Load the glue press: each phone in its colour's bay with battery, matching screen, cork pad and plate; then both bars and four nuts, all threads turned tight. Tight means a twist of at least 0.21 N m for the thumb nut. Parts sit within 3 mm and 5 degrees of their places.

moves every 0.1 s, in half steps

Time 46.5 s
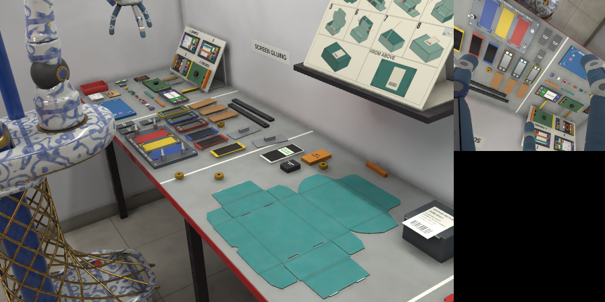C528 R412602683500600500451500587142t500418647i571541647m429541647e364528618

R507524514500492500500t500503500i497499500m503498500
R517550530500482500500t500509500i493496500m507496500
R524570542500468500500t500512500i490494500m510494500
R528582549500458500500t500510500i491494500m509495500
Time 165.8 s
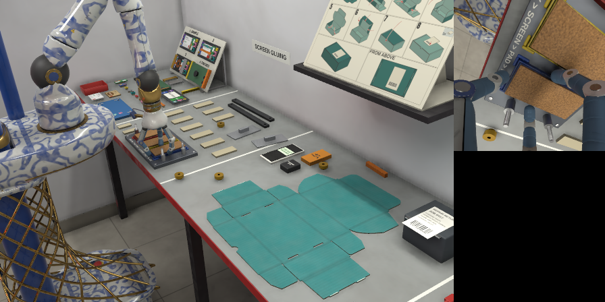C528 R428693629501600500586499551066t500460647i536521646m464521647e410551636

hold
R500498500
R500482500
R502464499t500503500i498499500m503498500
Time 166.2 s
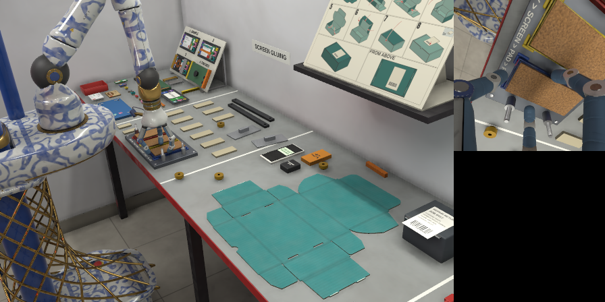C528 R428690629501600500586499551067t500459647i536521646m464521647e408550637

R504450492t500509500i493496500m508495500
R510442481t500512500i490494500m511494500
R518456468t500512500i490494500m511494500
R524476460i490494500m506496500
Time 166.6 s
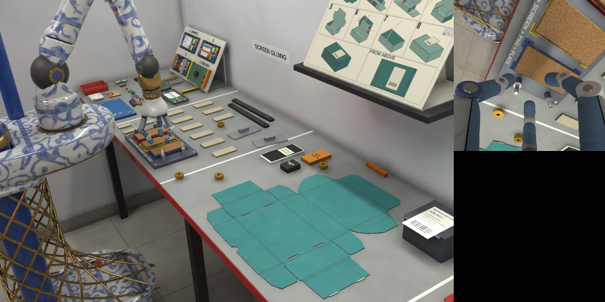C528 R431680624501600501586499551043t500471647i527515647m475515647e399544639

R517492470t500505500i496498500m505497500e504502501
Rt500504500i496497500m504498500e501504508
Rt500503499i497498499m505497498
R500500500t500504499i495497499m505497498
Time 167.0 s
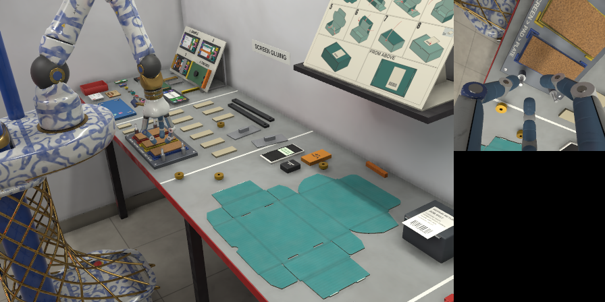C528 R432679621501600500586499551032t500476646i522512646m480512646e399544639

Rt500501500i499500500m502499500
Ri500500501m499501501 B501496500
Rt500499501m498501501 B501490500
B502482500
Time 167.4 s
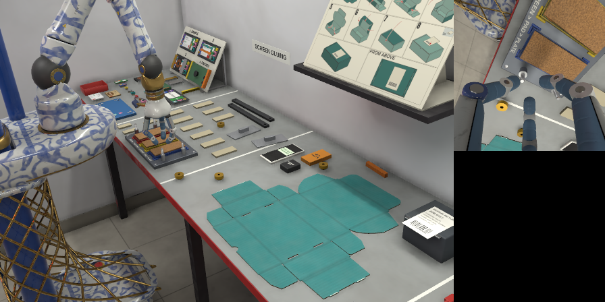C528 R434679619501600500586499551031t500477647i521512647m480512647e400544638

B503475500
B504468500
B505462500
B506457500
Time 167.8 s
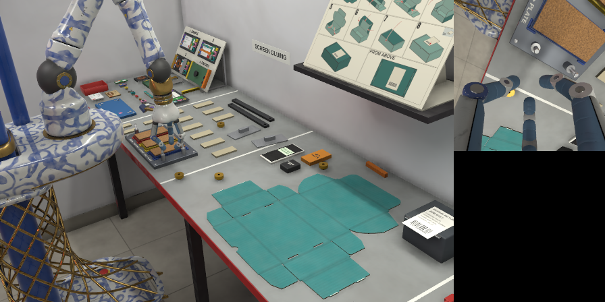C528 R443679607501600500586499551031t500476647i521512647m480512647e408544627

B506451500
B507447499
B507443499
B508441500
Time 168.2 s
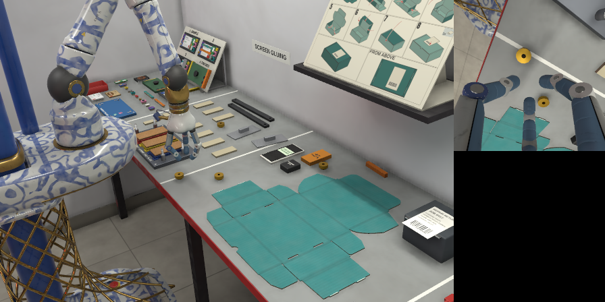C528 R455679590501600500586499551031t500476647i521512647m480512647e422544608

B508438500
B508437500
B508436500
B508437500
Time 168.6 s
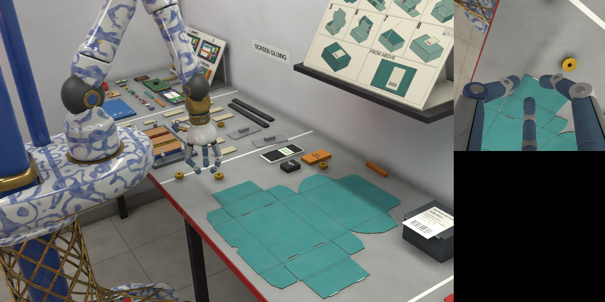C528 R474679564501600500586499551031t500476647i521512647m480512647e439544585

B508439499
B507441499
B507444500
B507448500
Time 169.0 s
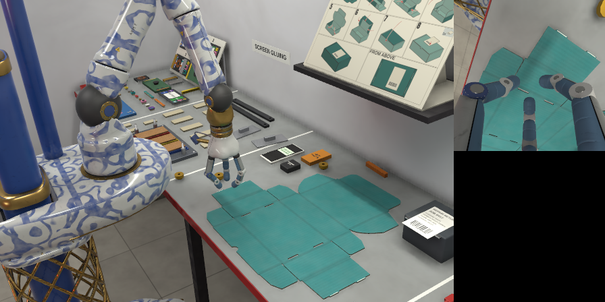C528 R489679543501600500586499551031t500476647i521512647m480512647e454544564

B506453500
B505458500
B505464500
B504469499
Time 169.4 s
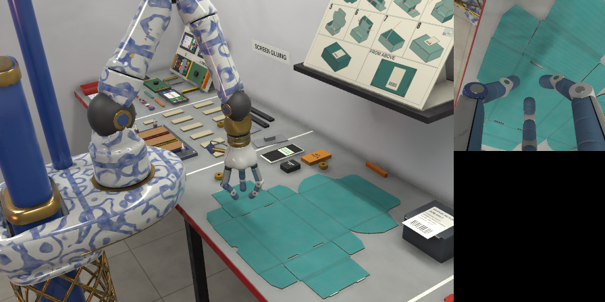C528 R500679529501600500586499551031t500476647i521512647m480512647e466544548

B503476499
B502484500
B501492501
hold
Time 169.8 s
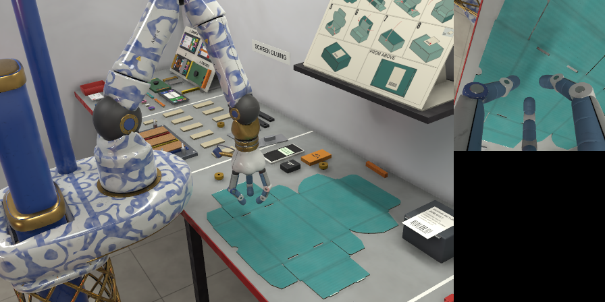C528 R504679524501600500586499551031t500476647i521512647m480512647e470544542

hold
hold
hold
R513500478
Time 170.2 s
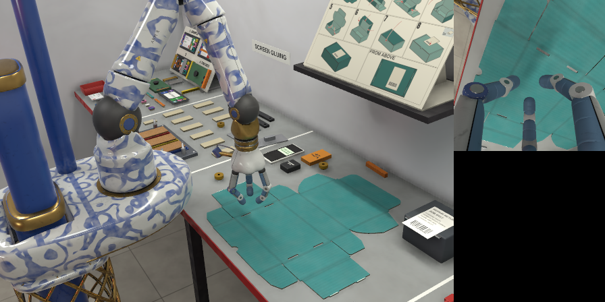C528 R504679524501600500586499551031t500476647i521512647m480512647e470544542

R528500454
R542500434
R550498420
R552498413497498499500
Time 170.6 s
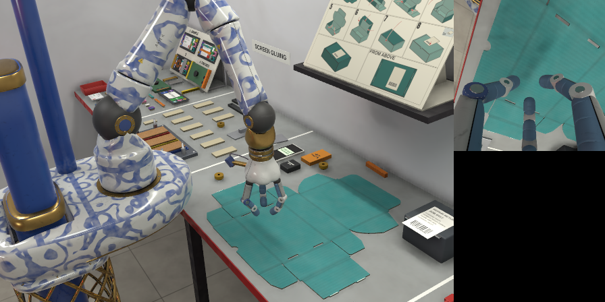C528 R513679508500600501586499551031t500476647i521512647m480512647e478547536

R554500415e543526472
R554500415497498499500e546530473
R554500413
R552500413497500499500
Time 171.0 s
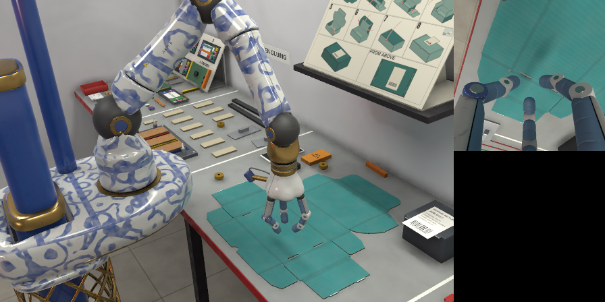C528 R525679489501600499585500552031t500476647i521512647m480512647e488553529

R554500413497498499500
R554498415497498499500
R552498415e535538462
R552500415497500499500
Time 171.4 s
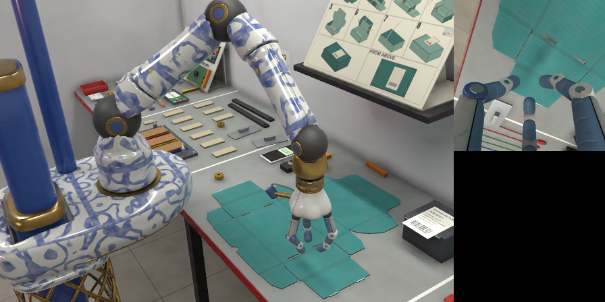C528 R537679470500600498585501553031t500476647i521512647m480512647e497561519

R553500417497498497500
R552500415497498497500
R552500415
R554500415497498499500
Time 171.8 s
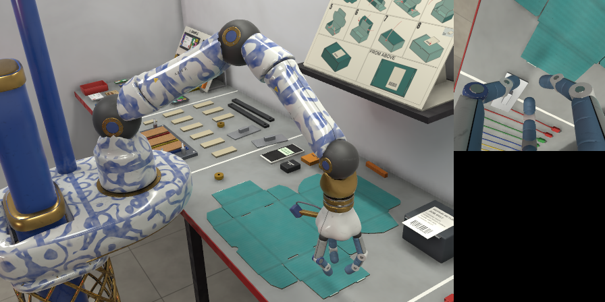C528 R549679451501600497584501554031t500476647i521512647m480512647e503571507

R554502415e521560441
R550512420e519568440
R544526429e514572440
R530538453
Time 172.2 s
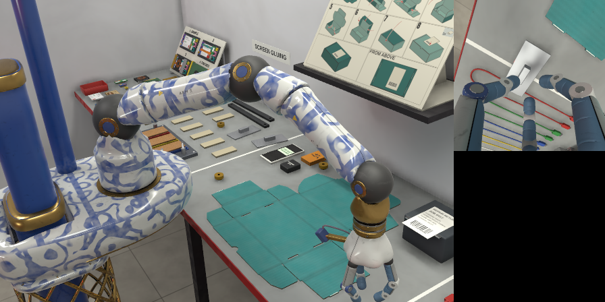C528 R559683435500600497584502554031t500476647i521512647m480512647e507587493

R514544480
R505528496
hold
R501500502
